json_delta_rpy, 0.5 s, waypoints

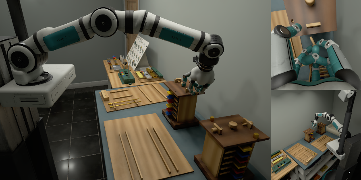R 782 62 245, -3 36 -93, 70 -66 -27, 53, tips 0 -70 147, 14 -3 147, -12 -17 93, 8 -11 123, -13 -6 147. Base. Camera 520 -747 647, -3 90 -44, 100 3 -1

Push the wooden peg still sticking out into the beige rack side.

{"arm": {"position": {"x": -2.9, "y": 17.2, "z": -17.4}, "rotation": {"roll": 2.7, "pitch": 7.6, "yaw": -17.9}, "thumb": {"thumb_x": 0.0, "thumb_y": -0.1, "thumb_z": 0.0}, "index": {"index_x": -7.3, "index_y": 0.6, "index_z": -3.5}, "middle": {"middle_x": 0.3, "middle_y": 0.2, "middle_z": 0.6}, "ring": {"ring_x": 0.1, "ring_y": -0.2, "ring_z": 0.1}, "little": {"little_x": 6.2, "little_y": 0.5, "little_z": -2.8}}, "base": {"forward": 0.1, "left": 0.0, "turn_left": 0.0}}
